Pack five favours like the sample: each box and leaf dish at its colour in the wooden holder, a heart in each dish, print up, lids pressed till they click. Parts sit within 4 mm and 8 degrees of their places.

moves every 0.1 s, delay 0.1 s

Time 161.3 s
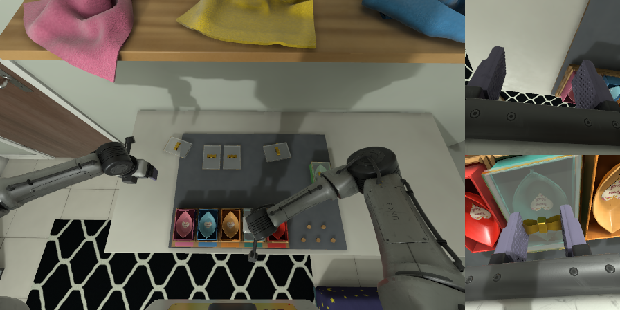C569 R520691252500600499400500501041e589613283 L416668296500600500600500499081e358589248 E500569

R500510500
R500513500
R501514500
R501514500
R501512500500500500504
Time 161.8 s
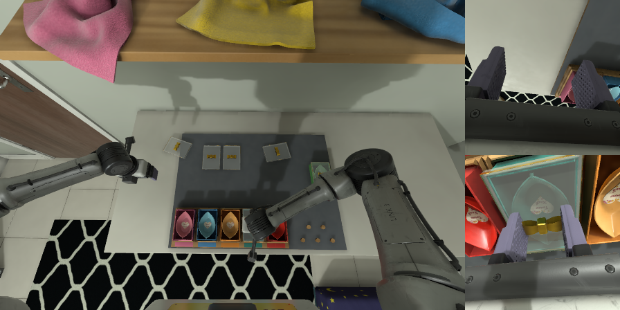C569 R520693252500600499400500501042e589614282 L416669296500600500600500499081e358589248 E500569

R501506500
R501500500
R501497500
R500495500
R500495500
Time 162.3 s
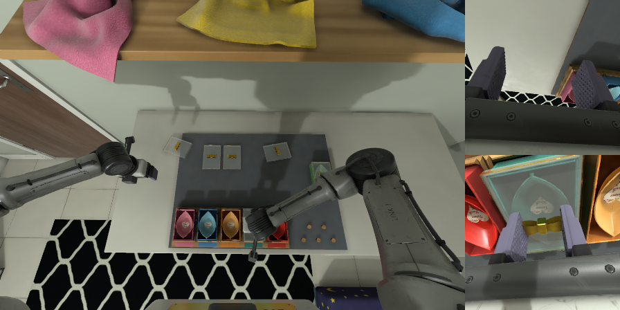C569 R520692252500600500400500501041e589614282 L416668296500600500600500499081e358589248 E500569

hold
hold
hold
R500504500
R500507499500500500513
hold
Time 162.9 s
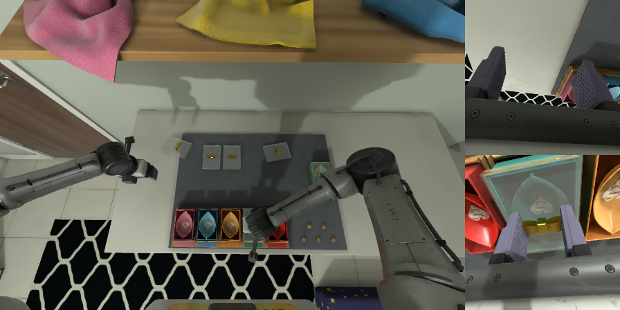C569 R520692252500600500400500501041e589614283 L416668296500600500600500499081e358589248 E500569

hold
hold
R501501500
hold
R501499500
R501488500499501499500
